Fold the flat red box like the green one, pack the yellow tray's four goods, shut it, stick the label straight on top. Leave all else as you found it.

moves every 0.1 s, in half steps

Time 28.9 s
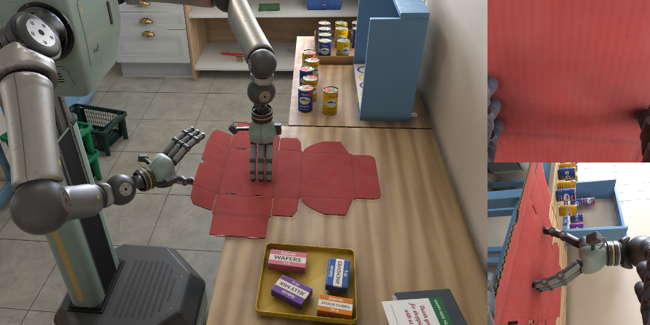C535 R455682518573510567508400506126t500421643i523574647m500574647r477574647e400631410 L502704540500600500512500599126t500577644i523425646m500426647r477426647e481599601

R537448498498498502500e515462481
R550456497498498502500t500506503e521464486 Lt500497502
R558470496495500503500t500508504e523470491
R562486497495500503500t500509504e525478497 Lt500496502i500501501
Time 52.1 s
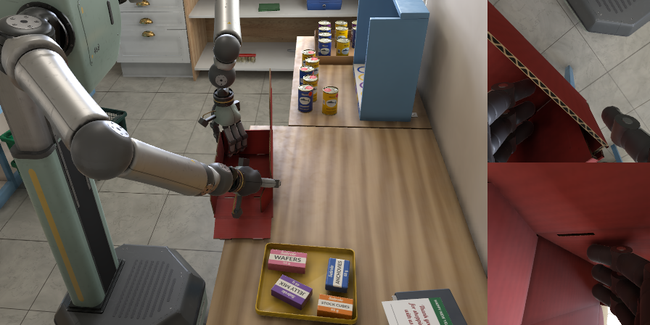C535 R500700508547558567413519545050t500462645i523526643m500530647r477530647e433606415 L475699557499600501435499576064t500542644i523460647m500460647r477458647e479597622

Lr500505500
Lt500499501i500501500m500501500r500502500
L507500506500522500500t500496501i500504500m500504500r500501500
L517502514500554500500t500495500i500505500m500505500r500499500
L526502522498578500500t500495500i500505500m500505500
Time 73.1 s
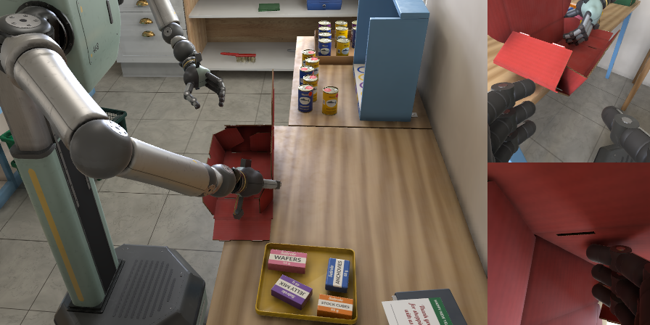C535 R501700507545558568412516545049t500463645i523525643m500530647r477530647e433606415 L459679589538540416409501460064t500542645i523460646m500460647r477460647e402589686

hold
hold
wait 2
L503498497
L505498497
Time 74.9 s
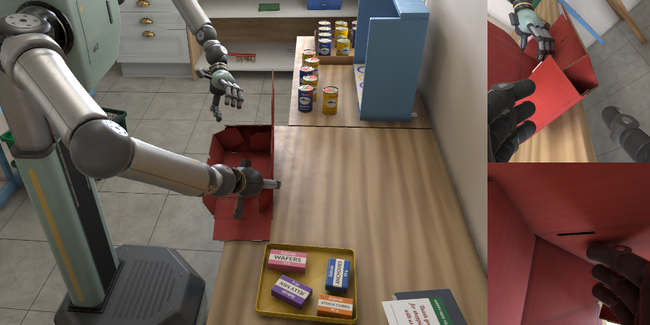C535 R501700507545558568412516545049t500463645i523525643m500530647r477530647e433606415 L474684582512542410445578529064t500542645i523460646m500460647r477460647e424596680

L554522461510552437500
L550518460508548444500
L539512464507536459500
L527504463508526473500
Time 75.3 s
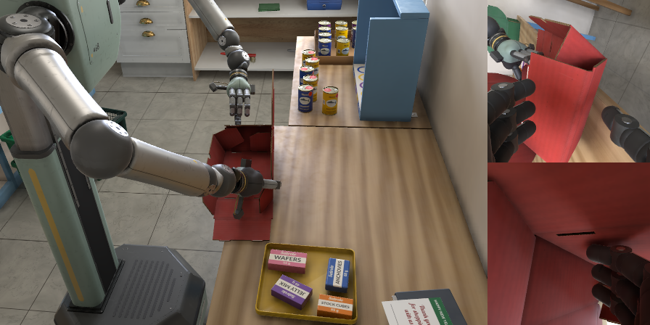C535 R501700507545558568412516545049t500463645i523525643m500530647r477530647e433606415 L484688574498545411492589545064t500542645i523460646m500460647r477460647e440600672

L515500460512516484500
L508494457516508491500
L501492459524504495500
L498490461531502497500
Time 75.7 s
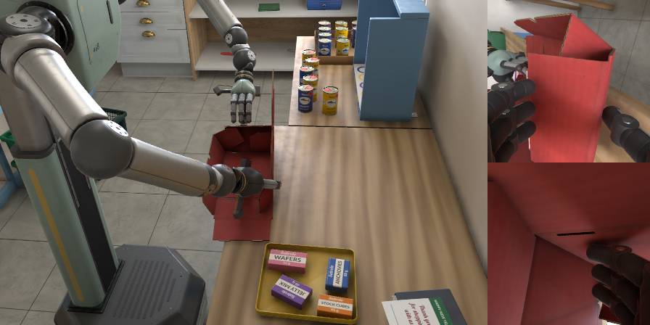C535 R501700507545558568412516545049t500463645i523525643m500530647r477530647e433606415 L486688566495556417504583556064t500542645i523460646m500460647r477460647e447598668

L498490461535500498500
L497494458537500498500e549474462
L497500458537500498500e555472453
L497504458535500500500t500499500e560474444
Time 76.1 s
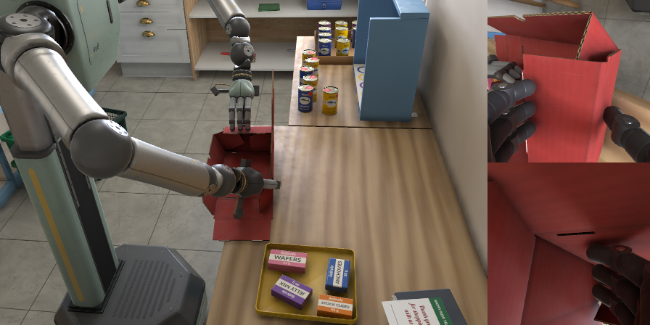C535 R501700507545558568412516545049t500463645i523525643m500530647r477530647e433606415 L486687558496576435505565576065t500543645i523460646m500460647r477460647e456592661

L498506465529498498500
L499504477519500498500
L498502489
Lt500498500
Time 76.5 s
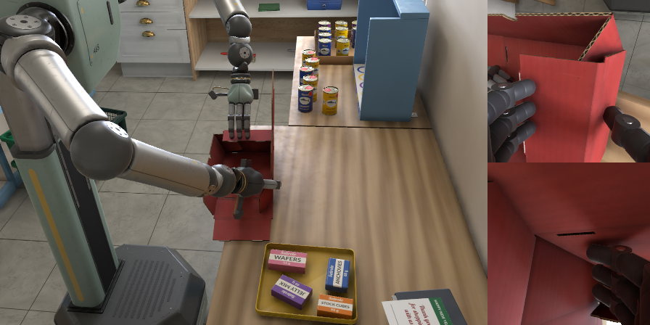C535 R501700507545558568412516545049t500463645i523525643m500530647r477530647e433606415 L486688554497585448506553585065t500543645i523460646m500460647r477460647e464590653

hold
hold
L500504498506500501500t500499500i500503500m500503500r500503500
L500508500514498501500t500499500i500505500m500505500r500505500
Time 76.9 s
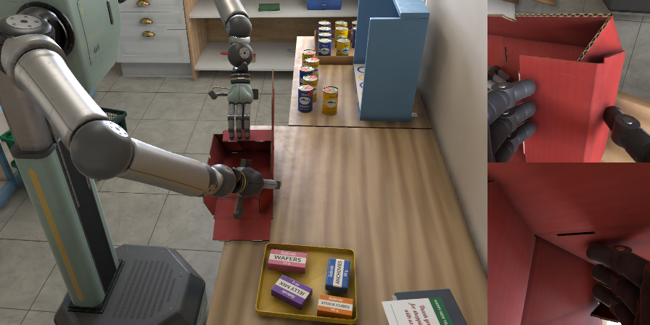C535 R501700507545558568412516545049t500463645i523525643m500530647r477530647e433606415 L486688554497586449506552586065t500543645i523460646m500460647r477460647e464589652

L500510500519498498500t500501500
L500514500523500499500t500499500i500501500m500501500r500501500
L500518500525500499500t500492499i500504500m500504499r500504499
L498522498527500500500
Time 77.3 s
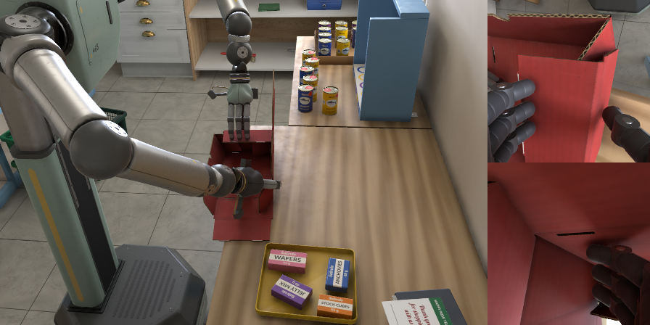C535 R501700507545558568412516545049t500463645i523525643m500530647r477530647e433607415 L486687554498591459507541591064t500541645i523460646m500459646r477459646e468586646

L499528496529498500500t500492499i500506500m500506500r500506500
L499532496531498501500
L498538498529498500500t500496500
L498542498527498500500
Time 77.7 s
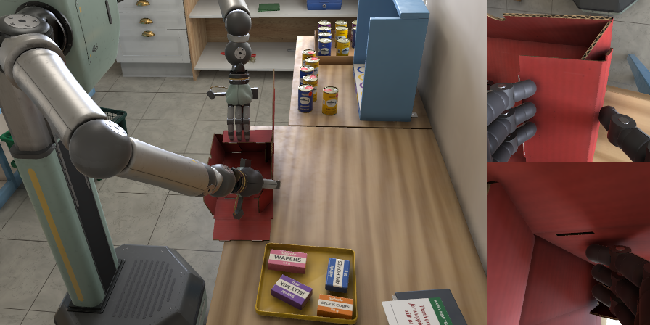C535 R501700507545558568412517545050t500463645i523525643m500530647r477530647e433607415 L486686553499595469507531595059t500538644i523461645m500461645r477461645e473584639

R498532491498502500500 L498544500522498501500
Li500504502
hold
Lm500504502
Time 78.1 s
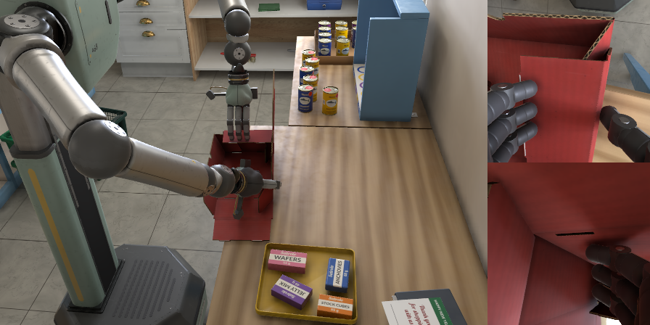C535 R501700507546557568412517545050t500462645i523524643m500530647r477530647e433607415 L486686553499596472507528596059t500539645i523462644m500462645r477462645e474583637

L498544502516498502500
L497538503502498502500t500497500i500502502m500502502r500502502
L495530503485500503500t500501500i500500502m500500502r500500502
L494522507472500504500t500503500i500498502m500498501r500498501e467528556
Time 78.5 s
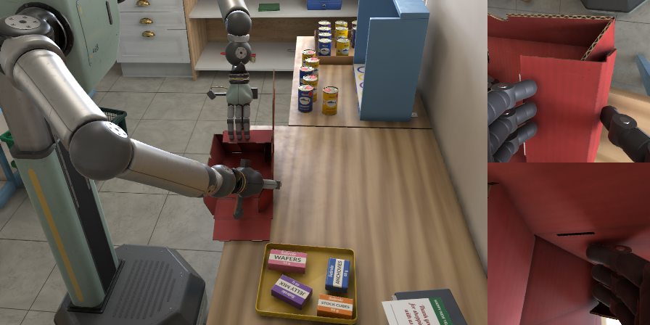C535 R501700507545557568412516545050t500463645i523525643m500530647r477530647e433607415 L486687554498592461506539592061t500540645i523461646m500461646r477461646e470586643

L492510508466498505500m500499501
L490500510463494508500t500502500i500499501m500499501
L492492510462486512500
L495494515464472523500
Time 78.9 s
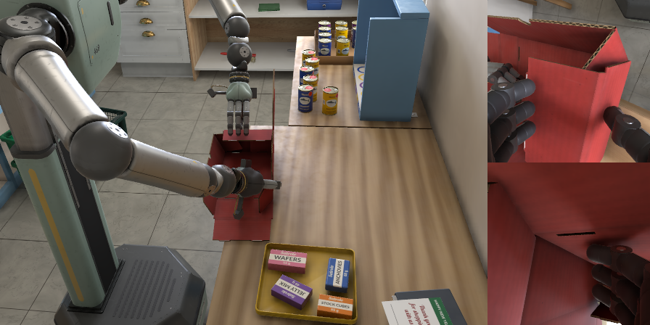C535 R501700507545558568412516545049t500463645i523525643m500530647r477530647e432607414 L484687555496579439499561579066t500543645i523460647m500459647r477460646e459592658

L496498518466460533500
L497500516467454540500
L497504516469452540500t500499500e451524534
L497506516471454537500
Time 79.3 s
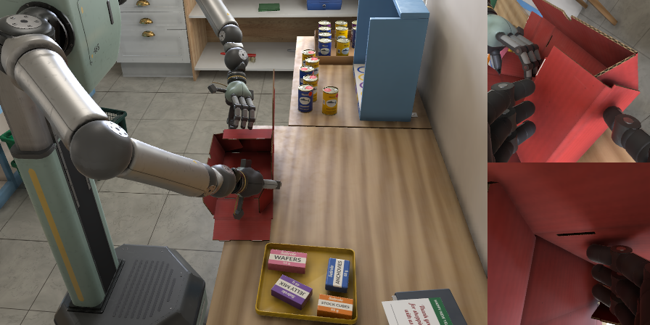C535 R501700507545558568412516545049t500463645i523525643m500530647r477530647e433606415 L483686559500561421458572556066t500543645i523460647m500459647r477460646e447599667

L498508516474458533500t500498500
L497510514477464530500
L497510512481470529500
L496514507484476525500
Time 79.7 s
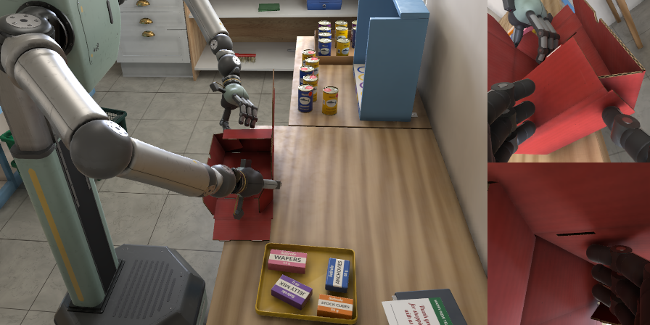C535 R501700507545558568412516545049t500463645i523525643m500530647r477530647e433606415 L483688562511548413428564526065t500542645i523460647m500459647r477460646e440603671

L495516505489484522500
L487512501493492515500
L482508500496496507500
L465504500
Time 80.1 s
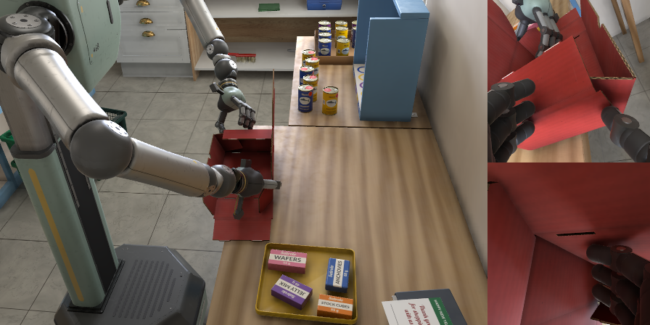C535 R501700507545558568412516545049t500463645i523525643m500530647r477530647e433606415 L480690563512544411421558518064t500541645i523460647m500459647r477459646e438605672

L452502502500502502500
L448500503r500502501
L452502502
L468502497502496500500t500501500
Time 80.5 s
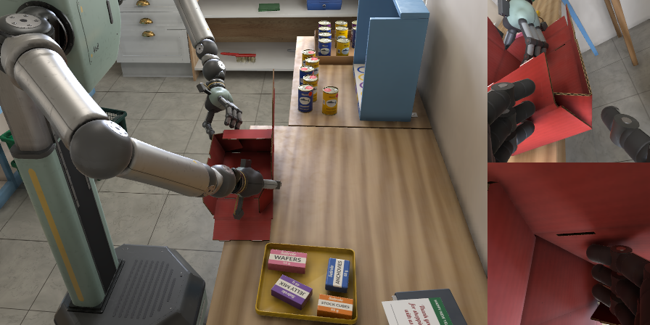C535 R501700507545558568412516545049t500463645i523525643m500530647r477530647e433606415 L469690564511544411421558519064t500541645i523460647m500459647r477459647e433605675

L484500490504486501500r500503500
L490500479505464505500
L496498472505446507500e492520498
L500498480505456505500r500503500
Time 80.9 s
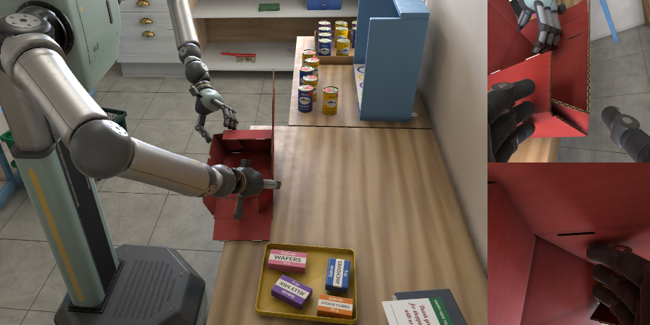C535 R501700507545558568412516545049t500463645i523525643m500530647r477530647e433606415 L468690561534548419416555497064t500542645i523460647m500459647r477459647e430607676

L509498488503474503500
L518500492502488500500
L528502494
L531502497
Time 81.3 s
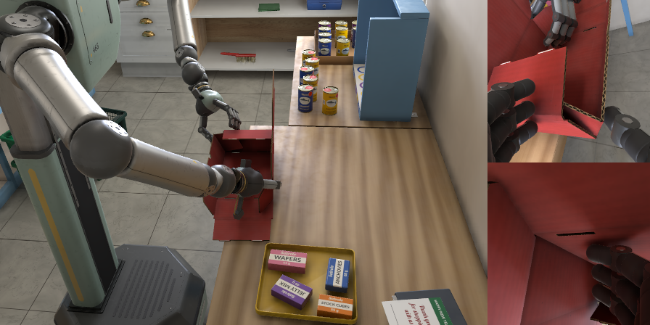C535 R501700507545558568412516545049t500463645i523525643m500530647r477530647e433606415 L472690560540549423417555491065t500542645i523460647m500459647r477462647e431609675

L529500496
L524500495498500498500t500499500r500499500
L515502497
Lr500498500
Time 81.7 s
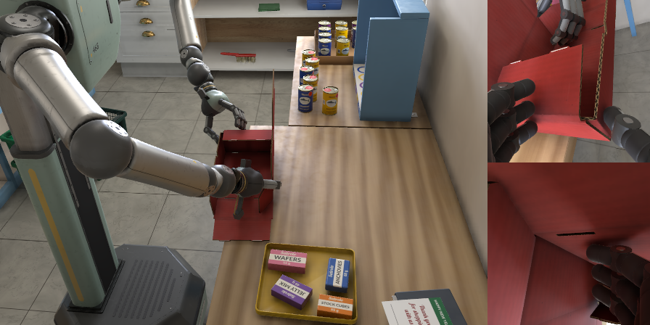C535 R501700507545558568412516545049t500463645i523525643m500530647r477530647e433606415 L476690559541548422417555491066t500543645i523460647m500459647r477462647e433609674

Lr500498500
hold
Lt500498501r500498500
L503500497502500500500r500498500
L503496495513502499500r500497500
L504494491525502499500t500497500
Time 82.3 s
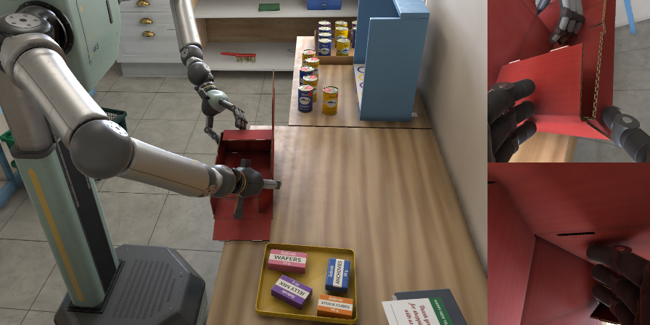C535 R501700507545558568412516545049t500463645i523525643m500530647r477530647e433606415 L476690559540551424417556493065t500543645i523460647m500459647r477460646e433609674

L505492489533502499500
L505492487537502500500
L503496486538502504500
L503498484541502507500i500501499m500501499r500502500e570484460
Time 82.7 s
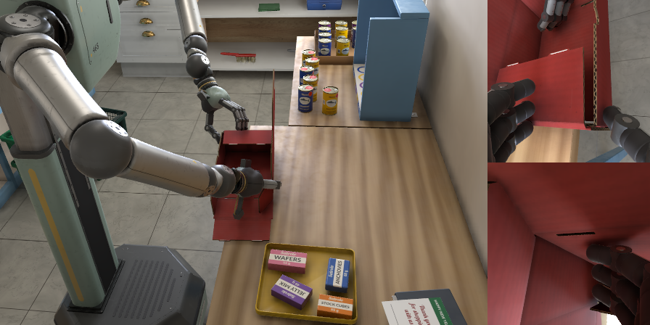C535 R501700507545557568412516545049t500463645i523525643m500530647r477530647e433606415 L477689558539568439417555508065t500542645i523460647m500459647r477457646e439607671

L504500482541504509500t500494499i500503499m500503499r500504500e591476442
L502502482541508509500e599476424
L502506482543510511500i500502500m500502500r500506501
L502510480543514511500t500494499i500502500m500502500
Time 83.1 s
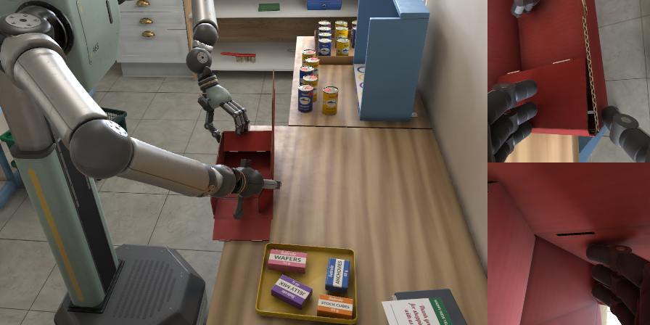C535 R501700507545558568412516545049t500463645i523525643m500530647r477530647e433606415 L477689556535583457415547523061t500541645i523462646m500462646r477456646e458602657

L506514483542518513500
L503514486540522515500t500498500
L501520488538522514500
L501524488535522516500t500499500
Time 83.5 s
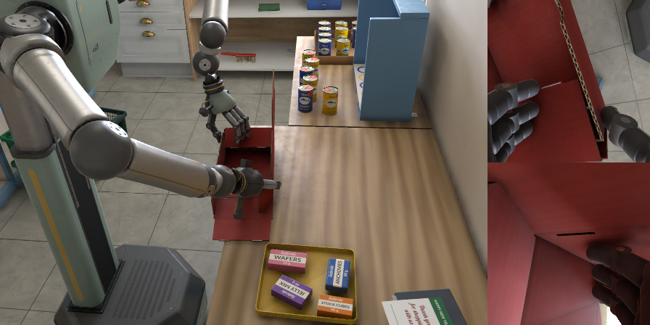C535 R501700507545557568412516545049t500463645i523525643m500530647r477530647e433607415 L477691553523596481418529549059t500540645i523464646m500463646r477456646e474596634

L500528492529516519500
L501530496524508522500t500499500i500499500m500499500
L500532502518502522500r500507501e513502452
L501536506513500525500i500499501
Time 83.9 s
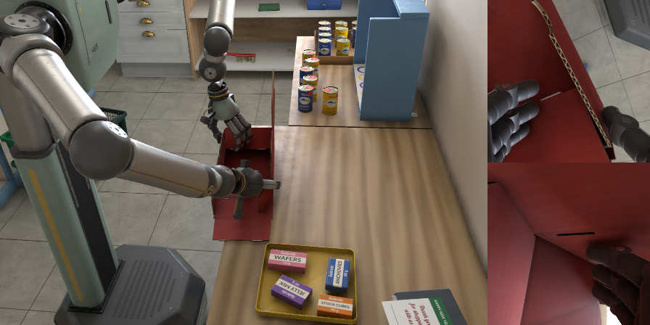C535 R501700507546557568412517545049t500463645i523525643m500530647r477530647e433607415 L478692551514599495420514558060t500541645i523463646m500463646r477453644e479594620

L502540511509494523500t500499500
R496532491 L504524509507488516500
L502512509504482509500
L502512509503480505500
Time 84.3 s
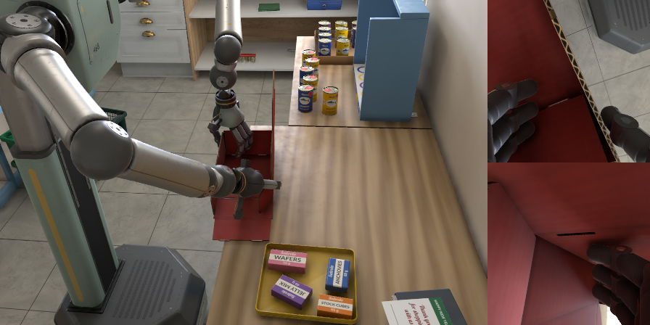C535 R501700507545557568412516545049t500463645i523525643m500530647r477530647e433606415 L478698552503600501416502554060t500540645i523462647m500463646r477459646e480597618

L503512507501480504500
L503510507501482504500
L503508507502484502500
L503508505502488502500
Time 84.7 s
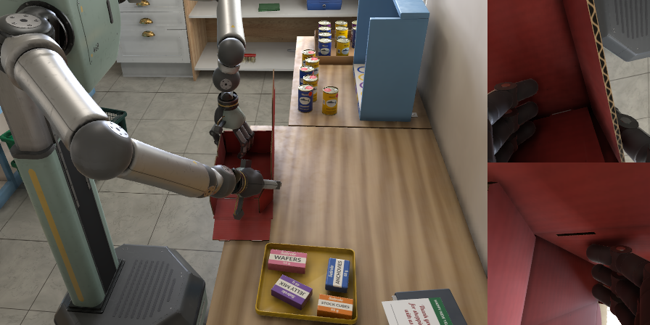C535 R501700507545557568412516545049t500463645i523525643m500530647r477530647e433606415 L478700554500600502408499540060t500540645i523462647m500463646r477460646e479599618

L502510502501492504500t500501500i500498499m500498500r500501500
L502512502501496504500
L502510502i500498500
L500508502502498502500
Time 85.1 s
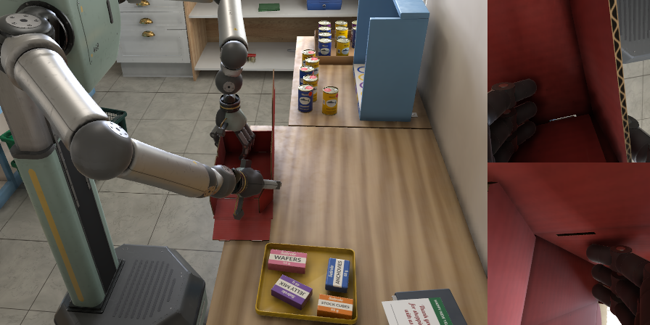C535 R501700507545557568412516545049t500463645i523525643m500530647r477530647e433606415 L479702554498600503407497537062t500541645i523461646m500461646r477460646e479600618

L500504500m500499500
hold
hold
L502492500
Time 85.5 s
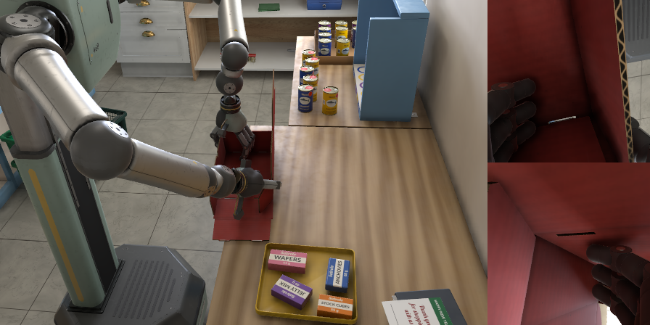C535 R501700507545557568412516545049t500463645i523525643m500530647r477530647e433606415 L478703554497600504407496536063t500541645i523460647m500461646r477460646e479600617

L504484501
L506482501
L503486503
L503492507
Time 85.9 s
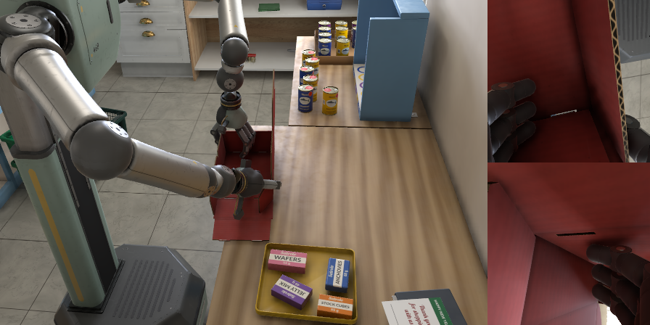C535 R501700507545557568412516545049t500463645i523525643m500530647r477530647e433606415 L479699554497600504407496536064t500542645i523460647m500461646r477460646e479599618

L504498509
L504500511r500501500
L502500511
L502500511
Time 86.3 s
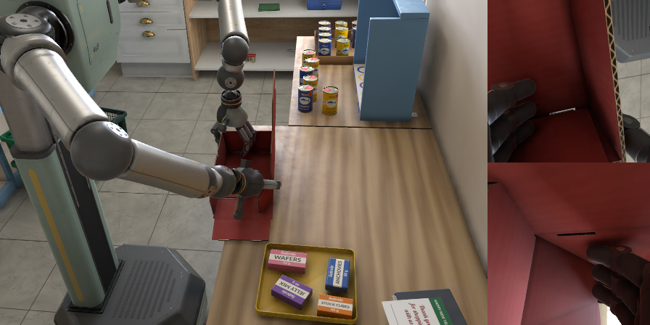C535 R501700507546557568412516545049t500463645i523525643m500530647r477530647e433606415 L479699555497600503407496537064t500542645i523460647m500461646r477458647e479598619

L502504509r500503500
L502508509r500504500
L502514509
L500518508r500504500
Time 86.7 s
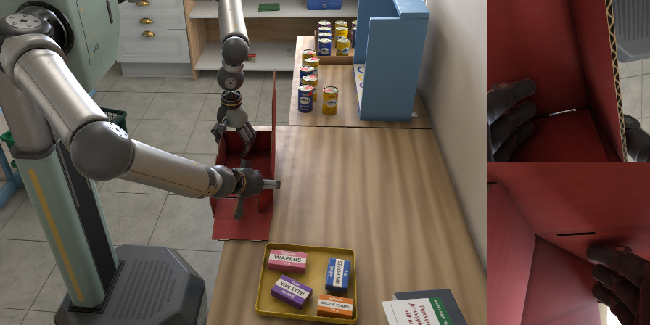C535 R501700507546557568412516545049t500463645i523525643m500530647r477530647e433607415 L479700555497600503407497537064t500542645i523460647m500461646r477458646e479599619

L500518510
L500516510r500505500
Lr500505501
Lr500505501
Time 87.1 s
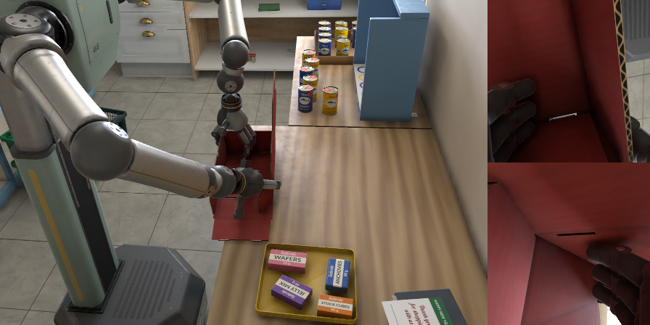C535 R501700507546557568412516545049t500463645i523525643m500530647r477530647e433607415 L479702555498600503407497538064t500542645i523460647m500461646r477459646e479600619

hold
Lr500506500
hold
L500506508
L500506502r500506500
L497502495r500506500e505494487
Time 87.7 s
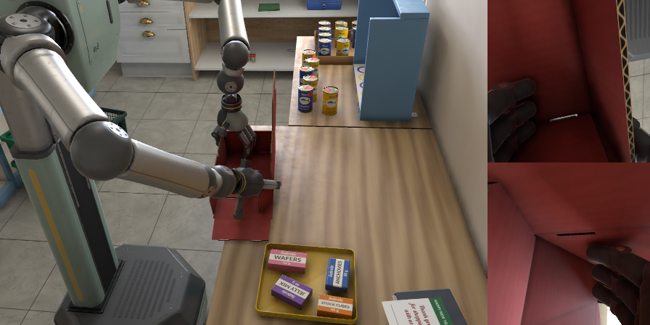C535 R501700507546557568412516545049t500463645i523525643m500530647r477530647e433607415 L479702555498600504407497537064t500542645i523460647m500461646r477460647e479600618

L497496493506498501500e508488471
L497488493512498501500r500505500e511478457
L499482496520498500500e515464434
L498482498527500500500r500502500e514458417
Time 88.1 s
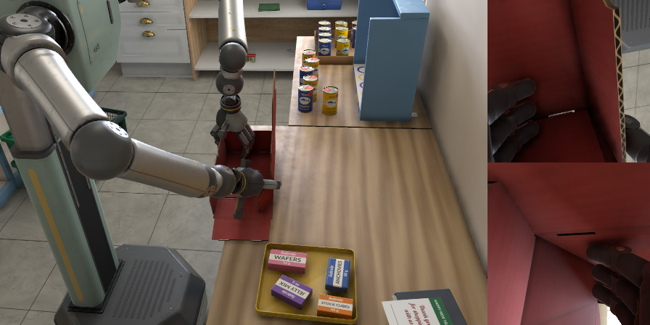C535 R501700507546557568412516545049t500463645i523525643m500530647r477530647e433606415 L479699554498599514407493536064t500542645i523460647m500461646r477463647e481595609

Re505514507 L500486498521500498500r500501500e507468432
L502492502513500499500r500500499e503476460
L503496513r500499500e502482484
L500500516e502486498
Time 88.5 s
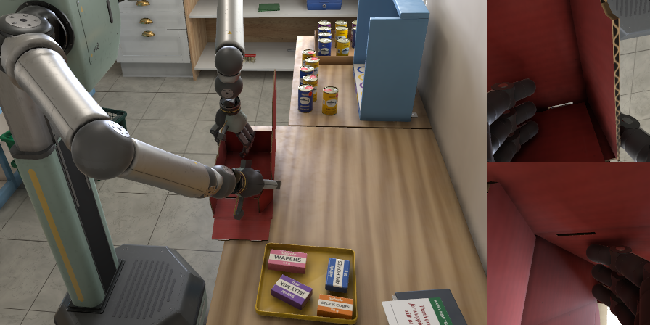C535 R501700507546557568412516545049t500463645i523525643m500530647r477530647e433606415 L479698555498597522407490536064t500542645i523460647m500461646r477461647e482589599

L501500515r500499500e502486500
L501502513e500486502
L504504511r500501500
L502508509
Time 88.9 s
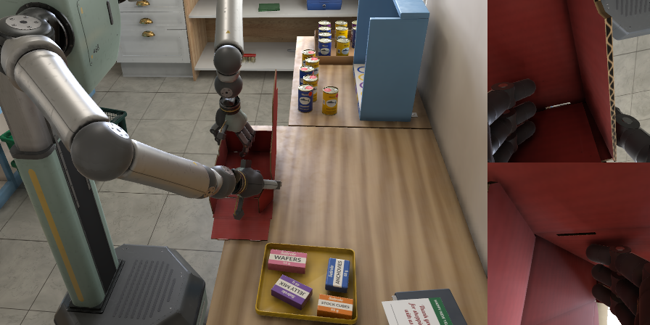C535 R501700507546557569412516545049t500463645i523525643m500530647r477530647e433607415 L479698555499598522407491537064t500542645i523460647m500461646r477459647e482587599

L502512509
L502518511r500502500
L500518510
L500516510
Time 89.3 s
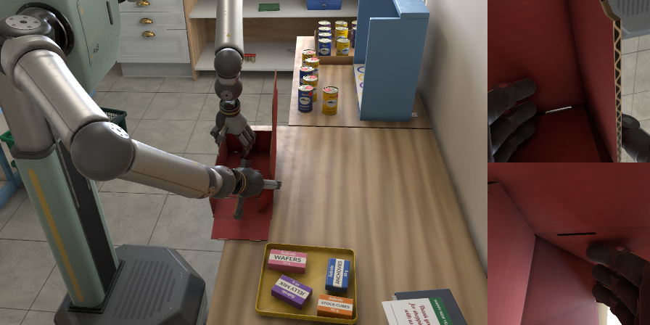C535 R501700507546557569412516545049t500463645i523525643m500530647r477530647e433607415 L479700555499598522407491537064t500542645i523460647m500461646r477459646e482588598

L500514510
L500512510
Lr500504501
hold
hold
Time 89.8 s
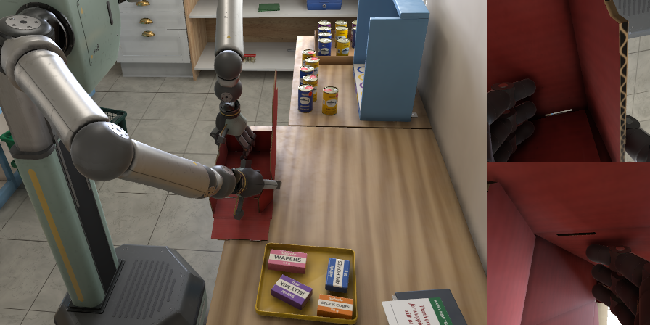C535 R501700507546557569412516545049t500463645i523525643m500530647r477530647e433607415 L479701555499598522407491537064t500542645i523460647m500461646r477458646e482589598

L494500509484508500500t500496500i500504500m500503500
L486496509467522499500t500495500i500505500m500505500r500505500
L482492508467532501500t500495500i500505500
L480494508479540502500t500495500i500505500m500505501r500505500e492488556
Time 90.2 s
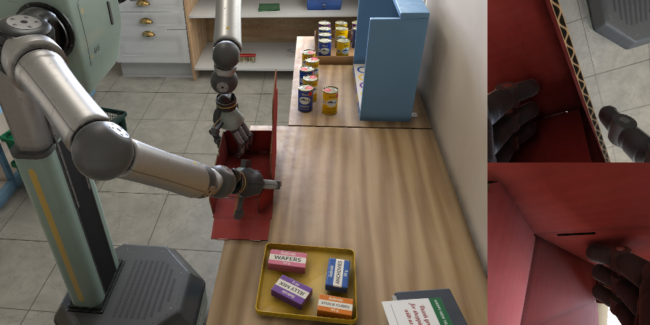C535 R501700507546557568412516545049t500463645i523525643m500530647r477530647e433606415 L477700556502600506414498551056t500538645i523464647m500464646r477461647e481588612

L486498507491548502500t500495500i500505500m500505500r500505500
L494498511496554501500t500495500i500505500m500505500r500505500
L499500512498554502500t500495500i500505500m500505500r500499500
L507500514500552502500t500495500i500505500m500505500
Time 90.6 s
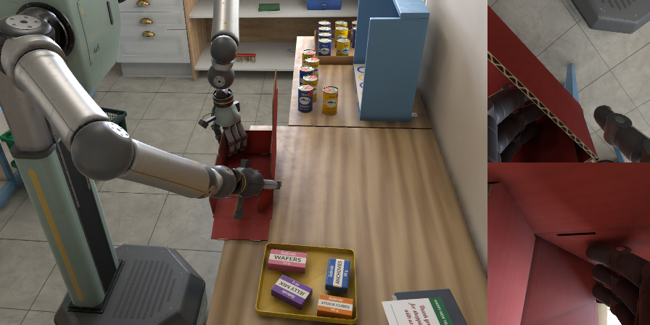C535 R501700507546557568412516545049t500463645i523525643m500530647r477530647e433606415 L475700558502600501439500579046t500533645i523470647m500470646r477463647e481585617

L514500509500548500500t500495500i500505500m500505500e500484500
L521500507500546500500t500495500i500501500m500505500e500484500
L522500503500548500500t500495500m500505500e499504506
Re499516504 L523500505502548500500t500495500i500499500m500499500e498510510
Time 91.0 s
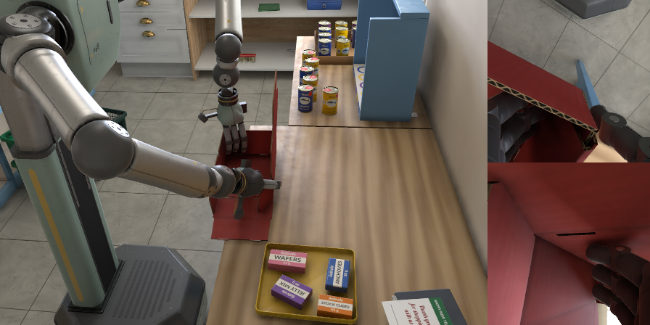C535 R501700507546557568412516545049t500463645i523525643m500530647r477530647e433606415 L478700560501600500467500594037t500529645i523472647m500474647r477461647e480583618

L523500505502550502500t500495500m500499500
L524502503503550503500t500495500
L518502500502536500500t500495500
L513500497502520498500t500495500
